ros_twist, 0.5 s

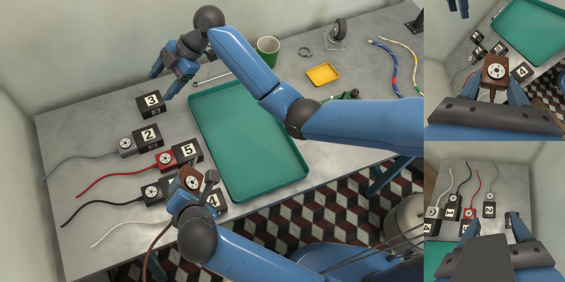R 464 -712 236, 63 1 -77, 21 -96 16, 67. L 502 -402 240, -9 -68 -73, -60 62 -51, 55. Camera 555 -101 1033, -17 -44 -88, -93 37 0

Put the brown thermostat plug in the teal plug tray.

right_twist: {linear: {x: -0.031, y: 0.225, z: -0.008}, angular: {x: -0.36, y: 0.11, z: 0.38}}
right_gripper: {position: 0.067}
left_twist: {linear: {x: -0.040, y: -0.014, z: -0.062}, angular: {x: 0.14, y: 0.06, z: 0.05}}
left_gripper: {position: 0.045}
